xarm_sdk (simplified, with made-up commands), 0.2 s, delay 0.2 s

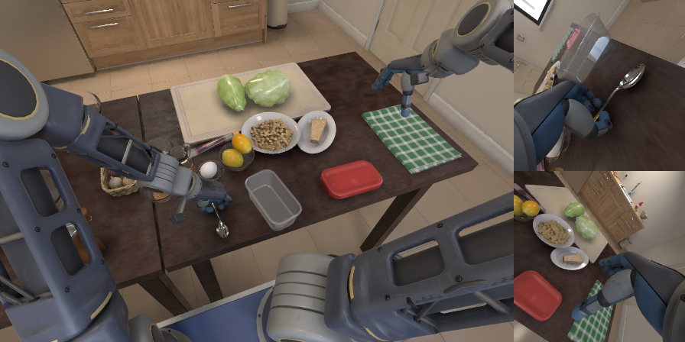R 506 -467 1056, 0 0 -100, 100 0 0, 81, tips 13 -10 103, 18 89 104, 3 90 105, -11 90 102. L 531 -51 779, 0 4 -100, -3 100 4, 4, tips 14 -27 90, 15 -52 91, 6 -36 62, -8 -34 55. Camera 133 -26 1435, 58 -21 -79, -34 -94 0
right.set_servo_cartesian([505.8, -467.4, 1055.5, -179.9, 0.0, 90.0])
right.set_gripper_position(850)
right.move_thumb(12.5, -10.3, 103.3)
right.move_index(17.8, 89.0, 104.3)
right.move_middle(3.3, 89.6, 105.3)
right.move_ring(-10.6, 89.9, 102.2)
left.set_servo_cartesian([530.9, -50.8, 779.4, 178.0, -0.1, -178.2])
left.set_gripper_position(45)
left.move_thumb(14.5, -27.0, 90.0)
left.move_index(14.9, -51.7, 91.2)
left.move_middle(5.5, -36.0, 61.6)
left.move_ring(-8.2, -34.1, 55.2)

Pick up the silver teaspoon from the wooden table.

left.set_servo_cartesian([530.6, -50.3, 779.5, 176.7, 0.2, -180.3])
left.set_gripper_position(11)
left.move_thumb(14.5, -29.0, 90.0)
left.move_index(14.9, -49.7, 91.2)
left.move_middle(5.5, -36.6, 61.2)
left.move_ring(-8.2, -34.1, 55.4)
